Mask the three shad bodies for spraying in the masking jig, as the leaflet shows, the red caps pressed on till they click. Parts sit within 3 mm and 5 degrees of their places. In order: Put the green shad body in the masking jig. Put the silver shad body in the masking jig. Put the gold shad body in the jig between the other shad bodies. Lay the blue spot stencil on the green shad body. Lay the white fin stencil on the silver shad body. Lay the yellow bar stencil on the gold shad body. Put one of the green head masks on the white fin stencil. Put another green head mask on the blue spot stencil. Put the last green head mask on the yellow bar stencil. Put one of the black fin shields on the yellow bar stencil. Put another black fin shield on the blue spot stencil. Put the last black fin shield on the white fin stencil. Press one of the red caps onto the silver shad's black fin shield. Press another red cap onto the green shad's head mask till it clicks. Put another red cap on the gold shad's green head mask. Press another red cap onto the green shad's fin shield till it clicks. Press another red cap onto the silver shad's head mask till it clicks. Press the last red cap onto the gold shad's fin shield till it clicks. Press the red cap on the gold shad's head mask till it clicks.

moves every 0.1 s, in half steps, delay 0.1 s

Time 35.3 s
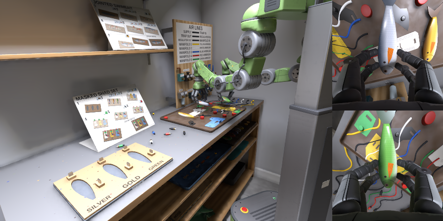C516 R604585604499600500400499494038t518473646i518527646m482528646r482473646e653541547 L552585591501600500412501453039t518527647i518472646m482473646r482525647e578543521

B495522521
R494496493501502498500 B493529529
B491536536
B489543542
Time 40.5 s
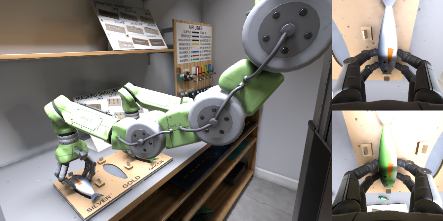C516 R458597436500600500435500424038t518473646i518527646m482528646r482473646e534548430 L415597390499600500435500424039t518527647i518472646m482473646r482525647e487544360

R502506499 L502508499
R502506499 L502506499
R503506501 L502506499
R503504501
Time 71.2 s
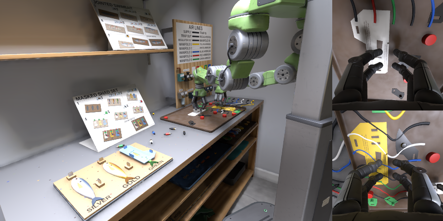C516 R594596601500600499434499425022t518481647i518519647m482519647r482481646e633543534 L551596582500600500579500438023t519519647i518481646m482481646r482519646e563528505

hold
R501512498t500503500i500497500m500496500r500502500 L502512496t500497500i500502500m500502500r500498500
R502524501t500505500i500494500m500494500r500504500e501496503 L502524496t500494500i500505500m500505500r500496500
R502528501t500505500r500504500e501492503 L502528496e499520502
R500520500t500505500i500494500m500494500r500505500 L501520498t500494500i500505500m500505500r500496500
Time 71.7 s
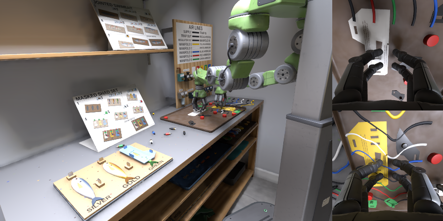C516 R594599601500600499434499425017t518483647i518517647m482517647r482482646e633543534 L551599582500600500579500438019t519517647i518482646m482483646r482518646e563529506

R502514496t500505500i500494500m500494500r500505500 Lt500494500i500505500m500505500r500496500
Rt500505500i500494500m500494500 L500500496t500494500i500505500m500505500r500496500
Rt500505500i500494499m500494499r500505500 Lt500494500i500505500m500505500r500496500
Rt500505500i500494499m500494499r500505500 Lt500495500i500505500m500505500r500495500
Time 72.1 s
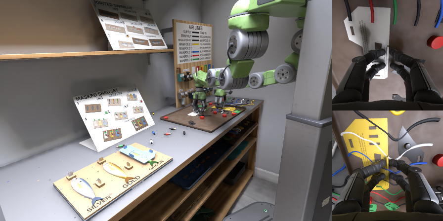C516 R595602601500600499434499425004t518490647i518510647m482510647r482488646e633543534 L551602582500600500579500438005t519509647i518488647m482489647r482513646e563531505

Rt500500499i500499499r500505500 Lt500499500i500501500m500505500
Rt500500499m500497500r500505500 Lm500505500r500495500
Rt500503499i500497499r500501500 Li500500499r500495500
Rt500512496i500485494m500487494r500513494 Lt500494498i500507498m500505498r500495498
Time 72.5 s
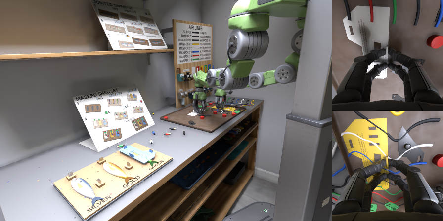C516 R595602601500600499434499425002t518490647i518509647m482506647r482492647e633543534 L551602582500600500579500438002t519507647i518489647m482494647r482509647e563531505

Rt500520491i500474486m500476485r500523486 Lt500486493i500519491m500517491r500484491
Rt500523487i500467479m500470479r500530480 Lt500479488i500529483m500527482r500474483
Rm500471480 Lt500477486i500532480m500530480r500471481
Ri500467479 L502496496
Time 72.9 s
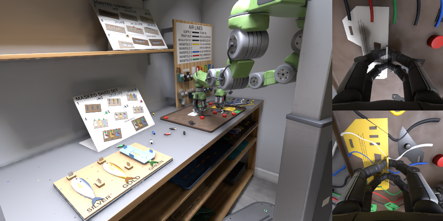C516 R595602601500600499434499425000t518494646i518508647m482503646r482494646e633543534 L551602582500600500579500438000t519505646i518491646m482495646r482506645e563531505

Rr500529482 Lt499479487
hold
Lt500479488
hold
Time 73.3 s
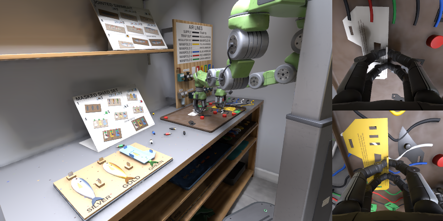C516 R595602601500600499434499425000t518494646i518507647m482503645r482494646e633543534 L551602582500600500579500438000t518505646i518491646m482496646r482506645e563531505

L499492497
L499482497
L498464495500504500500
L495450487500514500500
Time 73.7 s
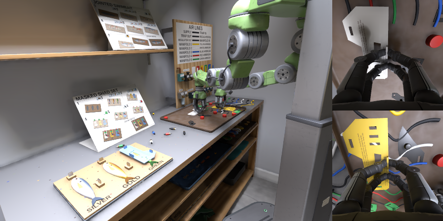C516 R595602601500600499434499425000t518494646i518507647m482503645r482494646e633543534 L551600582500600500579500438000t519505646i518491646m482496646r482506645e563531505

L485446475500534500500
L474458461500560500500
R499490497 L467472449500578500500
R499476497 L463482444498586499500
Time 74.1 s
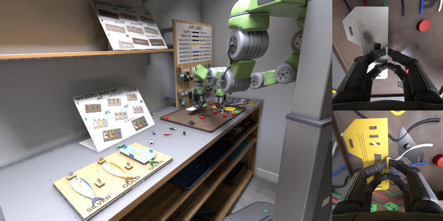C516 R595602601500600499434499425000t518494646i518507647m482503645r482494646e633543534 L548591578500600501562501421000t519505646i518491646m482496646r482506645e562530501

R494458490500504500500 L463488444498586499500
R481440480500514500500 L464490445498586499500
R461440461500530500500 L462490444497588501500
R436452438500548500500 L463490444499588502500
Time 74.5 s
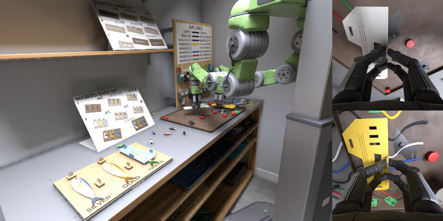C516 R593595599500600499431499428000t518494646i518507647m482503645r482494646e632541533 L541588567500600501506501400000t519505646i518491646m482496646r482506645e560535491

R420468422500560500500 L462492444500586500500
R414474416500564500500 L462490444498586499500
R422480422498560499500 L463490447497584501500
R434484435498550499500 L466492450497582501500
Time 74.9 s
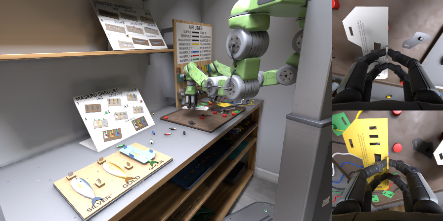C516 R578587585500600500408500460000t518494646i518507647m482503645r482494646e626542527 L533586556500600501447501415000t519505646i518491646m482496646r482506645e558540483

R455488456500536500500 L476494462498562499500
R480494477 L490496480498532499500
R498498495499504502500
hold
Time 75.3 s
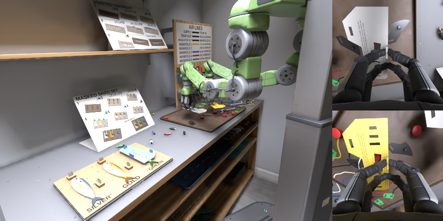C516 R567585575500600500401500485000t518494646i518507647m482503645r482494646e621542523 L528585548501600500416501446000t519505646i518491646m482496646r482506645e557542479

L502498501
hold
Le498512504
L502498496
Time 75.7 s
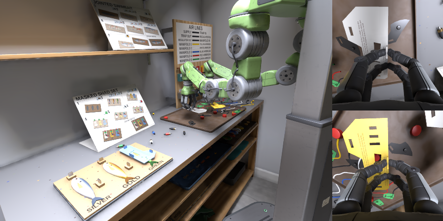C516 R568585576500600499401499485000t518494646i518507647m482503645r482494646e621542523 L528585548501600500416500446000t519505646i518491646m482496646r482506645e557542479

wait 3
R501498498
L503498499
hold
hold
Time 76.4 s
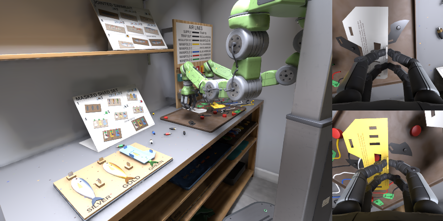C516 R567585576500600499401499485000t518494646i518507647m482503645r482494646e621542523 L528585548501600500416500446000t519505646i518491646m482496646r482506645e557542480

hold
B500502502
B500508510
B499518521
B498529533
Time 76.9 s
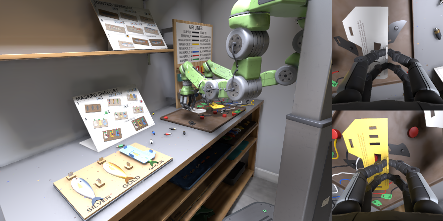C516 R564585574499600499401499483000t518494646i518507647m482503645r482494646e619542523 L525584546500600499417500444000t519505646i518491646m482496646r482506645e555542478

L492500494 B497538544
B496546554
L496500495 B494552562
B493557568
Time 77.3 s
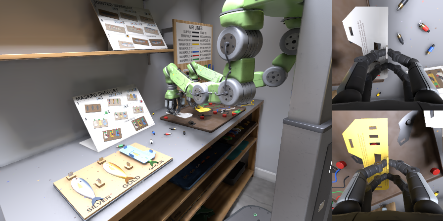C516 R532585556500600499405499470000t518494646i518507647m482503645r482494646e597542514 L497585523501600500425500434000t519505646i518491646m482496646r482506645e539542462

L502498497502500501500 B493561573
L504496495 B493564576
B492565577
B492564576
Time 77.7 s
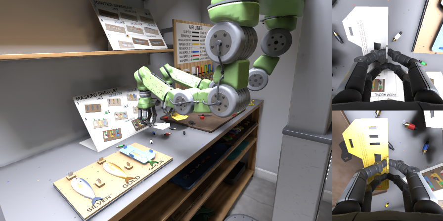C516 R490585519500600499413499451000t518494646i518507647m482503645r482494646e563542492 L463585479500600500441500420000t519505646i518491646m482496646r482506645e517543430

B493562574
B494558569
B494553563
B495546554
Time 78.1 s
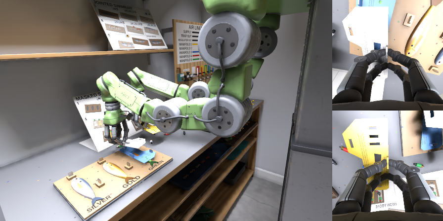C516 R456585474500600500425500434000t518494646i518507647m482503645r482494646e533542463 L438585430500600501459501409000t519505646i518491646m482496646r482506645e501543392

B496538545
B498529535
B499519524
B500510512
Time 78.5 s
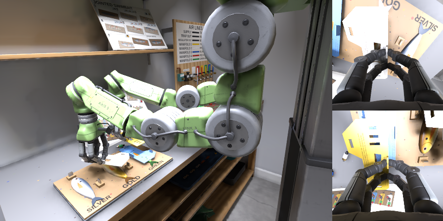C516 R441585445500600500434500425000t518494646i518507647m482503645r482494646e517542441 L429585399500600501470501405000t519505646i518491646m482496646r482506645e495543367

hold
hold
hold
hold
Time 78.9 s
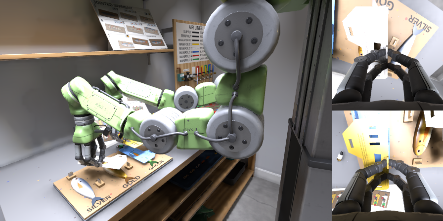C516 R440585443500600499434499424000t518494646i518507647m482503645r482494646e515542438 L428585397500600500471500404000t519505646i518491646m482496646r482506645e495543363

hold
hold
hold
hold
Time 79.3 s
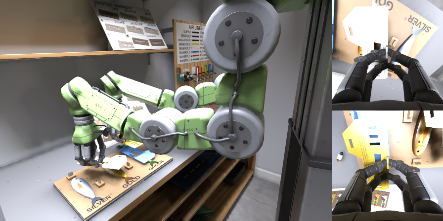C516 R440585443500600499435500424000t518494646i518507647m482503645r482494646e515542438 L428585396500600500471500404000t519505646i518491646m482496646r482506645e495543363

R497498473 L473500483500520500500
R489498441 L440502463502542499500
R483500422 L418508449502554499500t499480489i500532480
R482500420 L420516448503554501500
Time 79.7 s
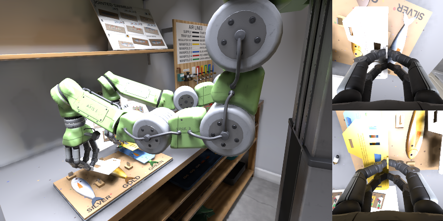C516 R439585435500600499435500424000t518494646i518507647m482503645r482494646e514542435 L420585392501600501454501411000t519505646i518491646m482496646r482506645e490543362

R486498434 L444526462503540501500
R493496455 L471530480501522502500
R499498478 L493522494
R504498494 L503506501
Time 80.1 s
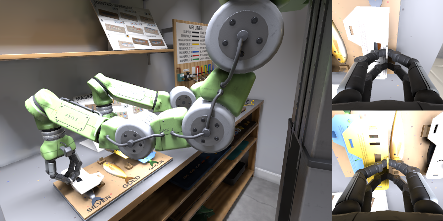C516 R435585423500600500435500424000t518494646i518507647m482503645r482494646e511540429 L409591385502600502434503425000t518505646i518491646m482496646r482506645e480544361

hold
L503498501501500502500
hold
L502496499
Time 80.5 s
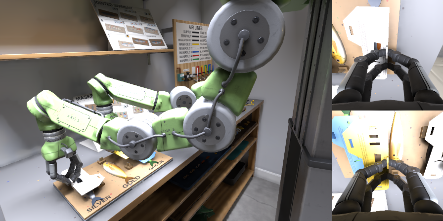C516 R435585423500600499434500424000t518494646i518507647m482503645r482494646e511540429 L409592385501600502434502425000t518505646i518491646m482496646r482506645e481545360

L504486498498498501500
L504480498
L504492500498498501500
L503510501
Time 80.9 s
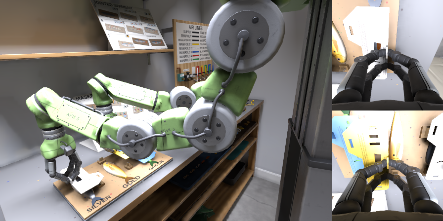C516 R435585423500600499434500424000t518494646i518507647m482503645r482494646e511540429 L409589385501600501435501424000t518505646i518491646m482496646r482506645e481544360

L503518501500498500500
L502514499
L503512501
L503510501
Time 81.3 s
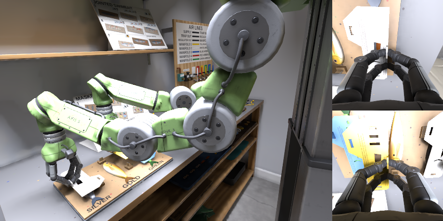C516 R435585423500600499434500424000t518494646i518507647m482503645r482494646e511540429 L409593385501600501435501424000t518505646i518491646m482496646r482506645e481545360

L503510501
Rt500521488i500466478 L503510501
L503512501
L503510501
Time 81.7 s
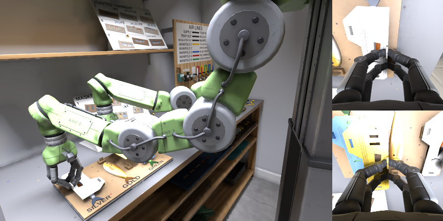C516 R435585423500600499434500424000t518494646i518507647m482503645r482494646e511540429 L409596385501600501435501424000t518505646i518491646m482496646r482506645e481546360

L504506500
hold
hold
hold
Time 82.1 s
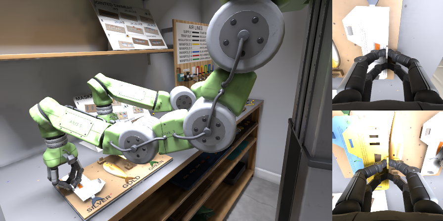C516 R435585423500600499434500424000t518494646i518507647m482503645r482494646e511540429 L409597385501600501435501424000t518505646i518491646m482496646r482506645e482547360

Lt500489495i499518492m500516492r500485493
Lt500499500i500501500m500501500r500499500
Lt500501500i500499500m500499500r500501500
Lt500501500i500499500m500499500r500501500
Lt500502499i500498499m500499499r500501499
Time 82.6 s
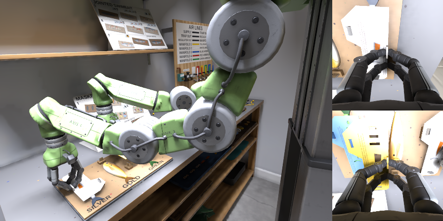C516 R435585423500600499434500424000t518494646i518507647m482503645r482494646e511540429 L409597385501600501435501424002t518507647i518489647m482494646r482508646e482547360

Lt500502499i500498499m500498499r500502499
Lt500509499i500493500m500492500r500507500
Lt500507500r500506501
Li500496500m500493501r500505501
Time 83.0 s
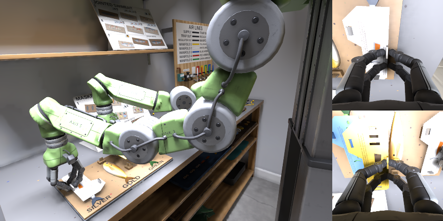C516 R435585423500600499434500424000t518494646i518507647m482503645r482494646e511540429 L409597385501600501435501424011t518512646i518485646m482490646r482511645e482547360

Li500500501r500503501
L503492501i500501500
L503480501
L501464497i500501500
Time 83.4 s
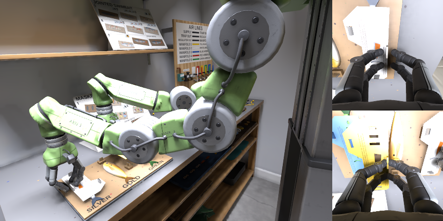C516 R435585423500600499434500424000t518494646i518507647m482503645r482494646e511540429 L409596385501600501435501424015t518515646i518484647m482485647r482515647e482547360

L499446492
R497498488 L489444476
R487498462500498500500 L477460453
R479504443 L470480443
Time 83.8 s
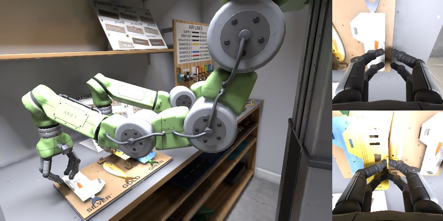C516 R435585421500600499435500424000t518494646i518507647m482503645r482494646e510540429 L408587381500600501435501424015t518515646i518484647m482485647r482515647e480543360

R476514436 L476492450498500501500
R482524449 L486496469
R492530471 L496496486
R501524493
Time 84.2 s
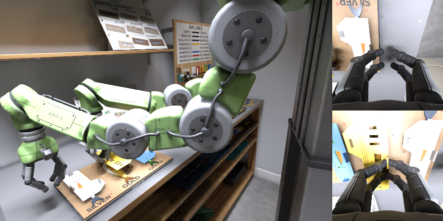C516 R430589409501600500435500424000t518494646i518507647m482503645r482494646e506537423 L403585372500600501435501424015t518515646i518484647m482485647r482515647e477540356

R504512500
hold
hold
hold
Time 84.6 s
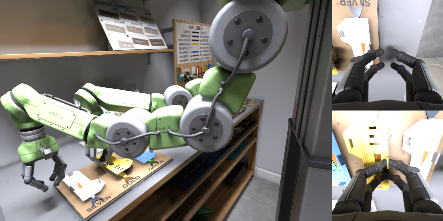C516 R430592409500600499435500424000t518494646i518507647m482503645r482494646e506538422 L403585372500600500435500424015t518515646i518484647m482485647r482515647e476540356

hold
R504486500
R505478502
R504490500
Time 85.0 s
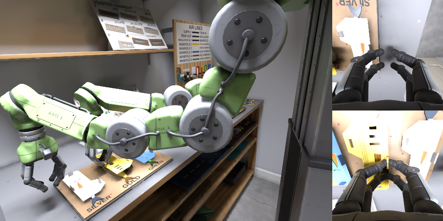C516 R430590409500600499435500424000t518494646i518507647m482503645r482494646e506538422 L403585372500600500435500424015t518515646i518484647m482485647r482515647e476540356

R504510500
R503518501
R503516501
R503512501501500502500
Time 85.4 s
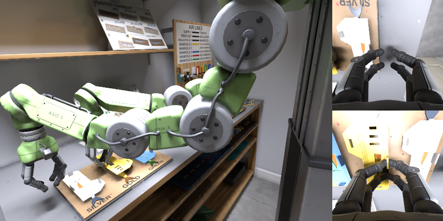C516 R430592409500600499435500424000t518494646i518507647m482503645r482494646e506539422 L403585372500600500435500424015t518515646i518484647m482485647r482515647e476540356

R503512501
R503510501
R504510500
R503510501
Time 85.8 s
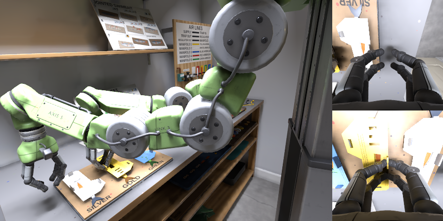C516 R430595409500600500435500424000t518494646i518507647m482503645r482494646e506540422 L403585372500600500435500424015t518515646i518484647m482485647r482515647e476540356

R503512501
hold
hold
hold
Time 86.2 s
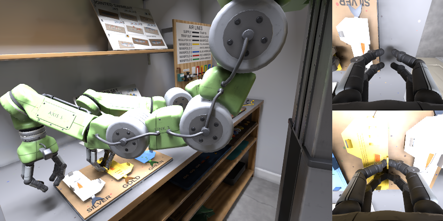C516 R430597409500600500435500424000t518494646i518507647m482503645r482494646e506540422 L403585372500600500435500424015t518515646i518484647m482485647r482515647e476540356

Rt500516492i500474485m500478487r500523487 Lt500503500i500497500m500497500r500503500
Rt500505498i500490496m500492497r500508497 Lt500507500i500493500m500493500r500507500
Rt500499500i500501500m500501500r500499500 Lt500507500m500493500
Rt500499500i500501500r500499500
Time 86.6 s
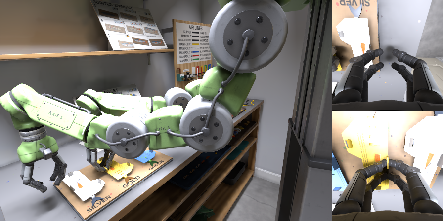C516 R430597409500600500435500424000t518493647i518508647m482504646r482493646e506540422 L403585372500600500435500424023t518519646i518481647m482481647r482519647e476540356

Rt500499499i500502499m500501499r500499499
Rt500498499i500502499m500502499r500498499
Rt500495500i500505500m500507500r500495500
Rt500493500i500506500m500508501r500494501
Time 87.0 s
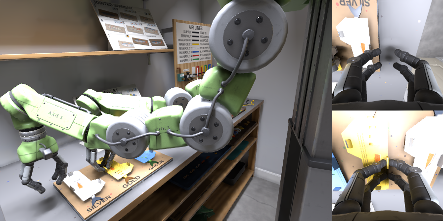C516 R430597409500600500435500424004t518490646i518510646m482506645r482491646e506540422 L403585372500600500435500424029t518522646i518478647m482478647r482522647e476540356

Rt500495500m500508501
hold
Ri500501500
R503486501r500499500
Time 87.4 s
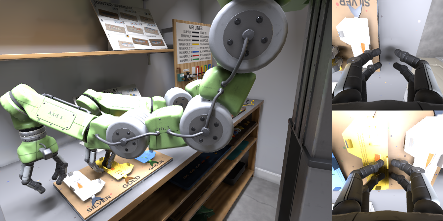C516 R430597409500600500435500424015t518485646i518516646m482515646r482485647e506541422 L403585372500600500435500424029t518522646i518478647m482478647r482522647e476540356

R505472502500498500500 L506498504500504500500
R514452502500490500500 L525498511500522500500
R528444503500476500500 L546498519500544500500e525528507
R556454504500450500500 L562498527500562500500
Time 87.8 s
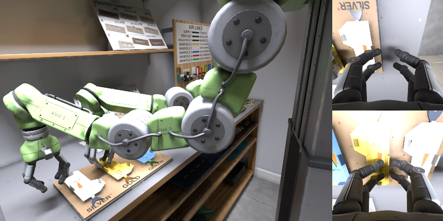C516 R431590409499600500439499421015t518485646i518516647m482515646r482485647e507540422 L405585374500600500428500431029t518522646i518478647m482478647r482522647e478541356

R583474505501426497500 L568498531500570500500
R596490505501414497500 L566498530499566498500
R596494505501410497500 L554498524499556498500
R596498505501410497500 L532500514499534498500
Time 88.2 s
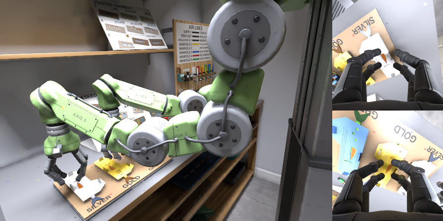C516 R447585410499600499486499401015t518484646i518516647m482515646r482485647e519544424 L418585379500600500405500470029t518522646i518478647m482478647r482522647e487547357

R594500504501410497500
R585500504500418496500
R570500504500432496500
R544500505501458497500 L503498501
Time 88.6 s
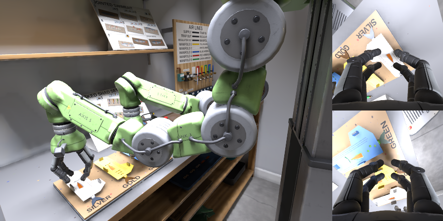C516 R465585411500600499544499410015t518484646i518516647m482515646r482485647e536546426 L421585380501600500402500480029t518522646i518478647m482478647r482522647e490548358

R519500503
hold
R502502499
B500499499
